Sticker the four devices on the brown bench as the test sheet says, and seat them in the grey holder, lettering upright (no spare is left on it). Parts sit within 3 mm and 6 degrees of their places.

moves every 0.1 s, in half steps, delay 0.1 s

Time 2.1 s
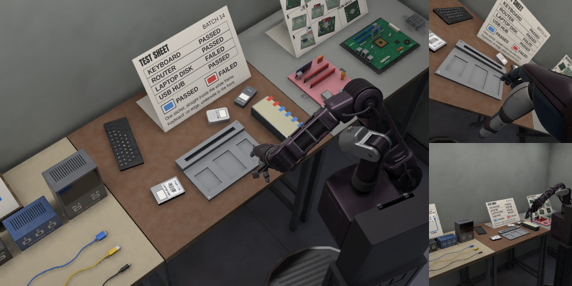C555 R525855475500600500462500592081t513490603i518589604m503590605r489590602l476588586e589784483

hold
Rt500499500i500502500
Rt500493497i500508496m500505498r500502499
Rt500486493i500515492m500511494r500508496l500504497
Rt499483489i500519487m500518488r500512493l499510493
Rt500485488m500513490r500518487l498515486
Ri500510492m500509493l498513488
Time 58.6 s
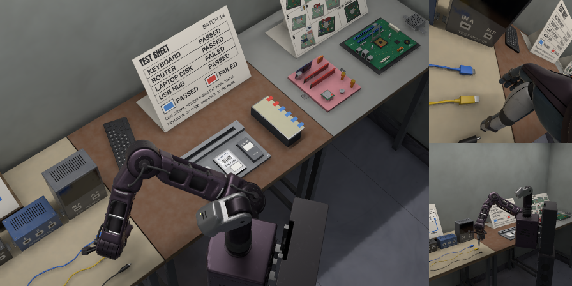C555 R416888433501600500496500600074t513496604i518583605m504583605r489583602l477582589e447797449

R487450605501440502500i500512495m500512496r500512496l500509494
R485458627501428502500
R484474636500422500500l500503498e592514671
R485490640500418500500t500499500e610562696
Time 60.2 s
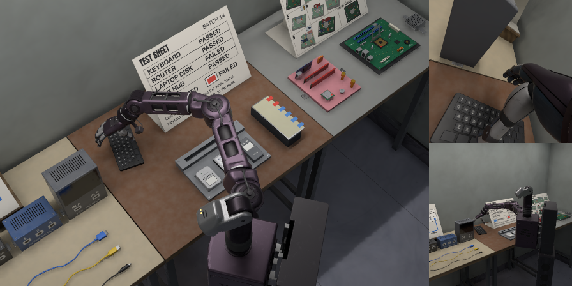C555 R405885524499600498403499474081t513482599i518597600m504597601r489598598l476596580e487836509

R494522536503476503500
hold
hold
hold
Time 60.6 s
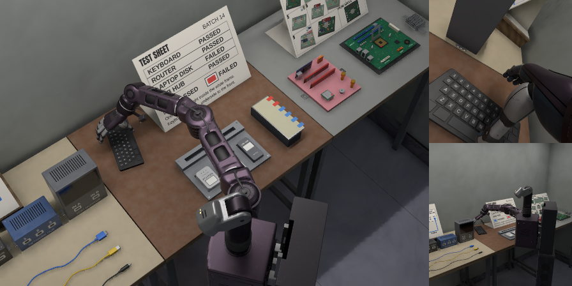C555 R404890531498600499408497460081t513482599i518597600m504597601r489598598l476596580e480840506

hold
hold
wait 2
R501498496
hold
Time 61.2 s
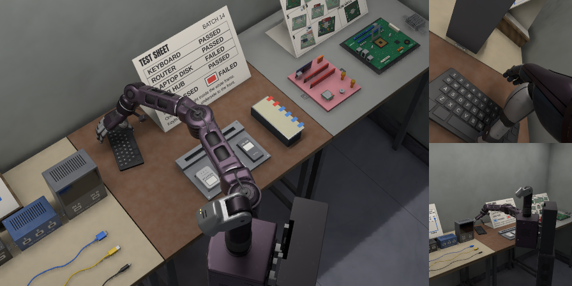C555 R404890531498600499408497460081t513482599i518597600m504597601r489598598l476596580e480840506

hold
hold
R508518505500502500500
R515540512
R518560515499504498500
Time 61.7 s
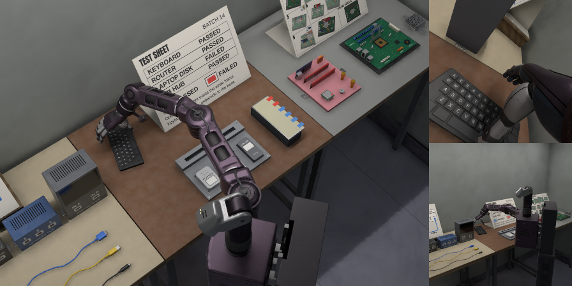C555 R404892531498600499408498461081t513482599i518597600m504597601r489598598l476596580e480841507

R515562512
R511556507
R504544501500502500500
R503528497
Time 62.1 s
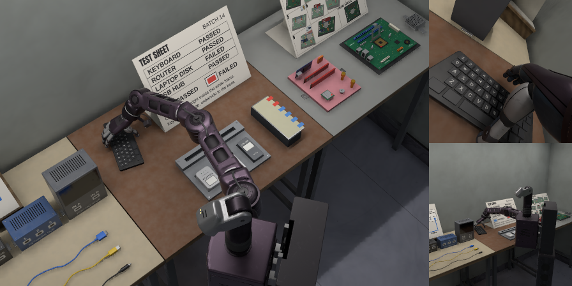C555 R407903534499600499407498462081t513482599i518597600m504597601r489598598l476596580e479847506

hold
hold
hold
Rt500504502i500495503m500494503r500494503l501494505
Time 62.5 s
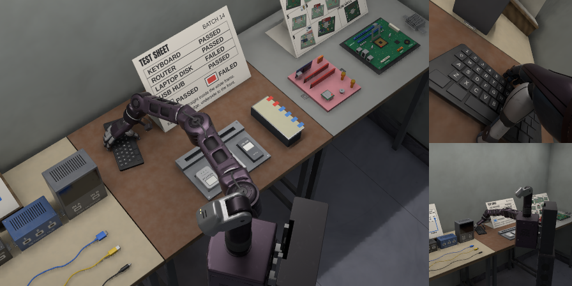C555 R407905533499600499407498463081t513482599i518597600m504597601r489598598l476596580e479848505

Rt500512505i500489505m500488504r500488504l501489508
Ri500489505
Ri500489503m500488502r500490502l500494504
Rt500500499i500502499m500502500r500499501l500499500
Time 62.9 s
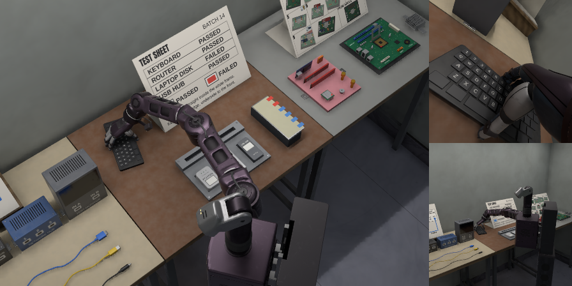C555 R407905533498600499407498463081t513488602i518588604m504589604r489588601l477585587e479848505

R502502499t500507502i500499500m500502500
Rt500515503i500497501m500501500r500501500
Rt500517503i500493502m500499500r500497501
Rm500497501r500496501
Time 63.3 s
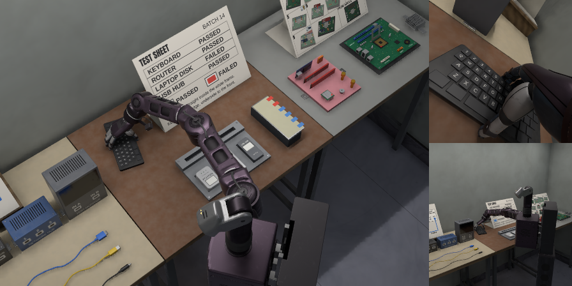C555 R407905534498600499407498463081t513490603i518589603m504590604r489589601l477583588e479848505

Ri499492503m500496501r500495501
Ri499491503
hold
hold
R511500479502504499500r500495501
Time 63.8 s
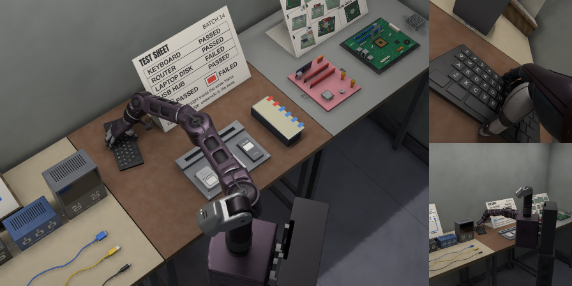C555 R407905534498600499407498463081t513491603i518590604m504590604r489589602l477584588e479848505

R525498459502508499500
R542498434500514500500e601466538
R553498419500516500500e596462531
R557498411500518500500e591472522
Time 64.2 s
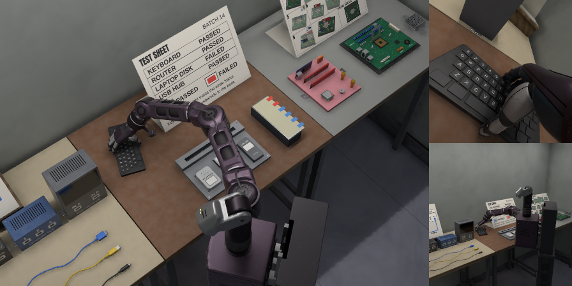C555 R413905524498600500405498470081t513491603i517590604m503590604r489589602l477584588e495842511

R556498409498518501500e585478516
R556498407498518501500t498513502i501490502r501494501e576488509
R556498407497518499500
R556498409499518498500
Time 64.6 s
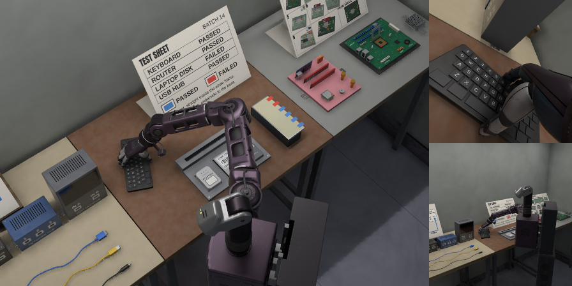C555 R423905507498600500402498482081t513491603i518589604m504590604r489589602l477584588e510839513

R555498412500518500500
R555498412498518501500
R555498412498518501500
R553498412497518499500
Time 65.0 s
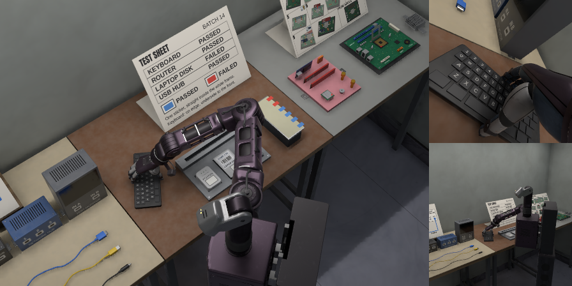C555 R435904489498600500400498495081t512491603i518589603m504590604r489589601l477585588e519840513

R550498416499518498500
R542498429500516500500
R533498445500512500500
R518498468
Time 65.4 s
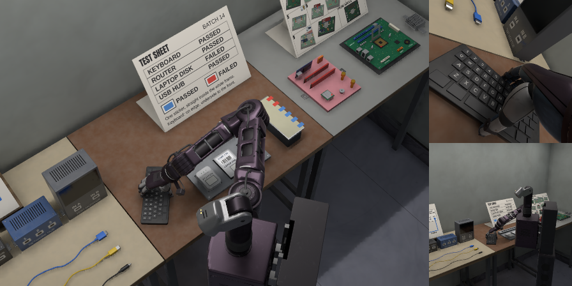C555 R442904478497600500400497504081t513491603i518589603m504590604r489589601l477585587e521841512

hold
hold
hold
hold
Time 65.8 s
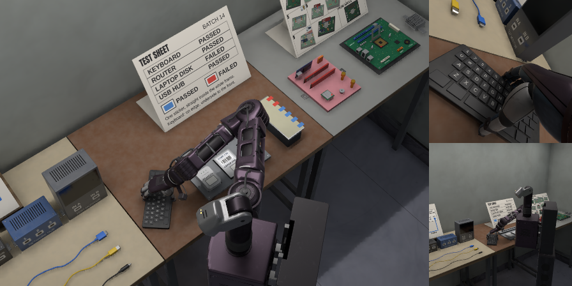C555 R443904476498600500400498505081t513491603i518590603m504590604r489589601l477585587e520841512

hold
R499500498
R499502498
hold
hold
Rt498512502i500490503r501493502
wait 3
R498500501r501495501
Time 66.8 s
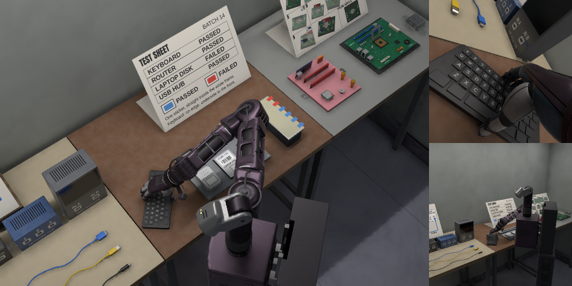C555 R443905476498600500400498504081t513491603i518589604m504590604r490589602l477585587e520841512

B500502498
R496500499500498500500 B499503497
R494500500 B499504495
R492500501501496502500 B499504494
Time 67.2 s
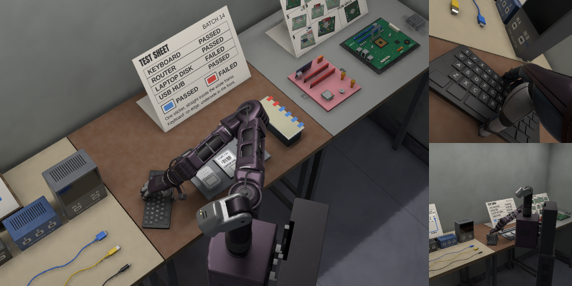C555 R443905476499600500400499505081t513490603i518589604m504590604r490589602l477585587e520841512

R492500501501496502500 B499505493
R490500502 B498505492
R488500502500496500500 B498506491
R486500503500494500500 B498507490
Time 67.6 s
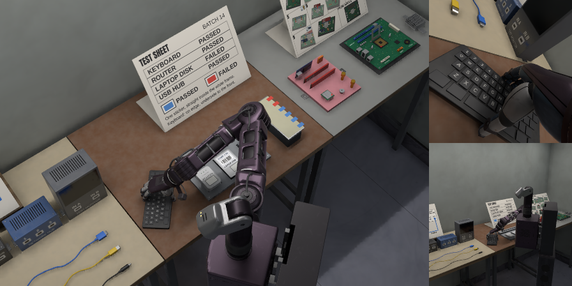C555 R443905476498600500400498505081t513490603i518589604m504590604r490589602l477585587e522841509

R486500503500494500500 B498509488
R484500502501494502500 B498509487
R482500502501494502500 B498510486
R481500505501492502500 B498510486
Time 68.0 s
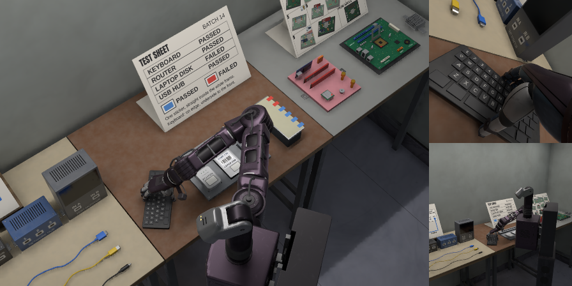C555 R443905476498600500400498504081t513490603i518589604m504590604r490589602l477585587e524841506

R481500505500492500500 B498511485
R478500504500492500500 B497512483
R476500504500492500500 B497513482
R476500504501492502500 B497513482
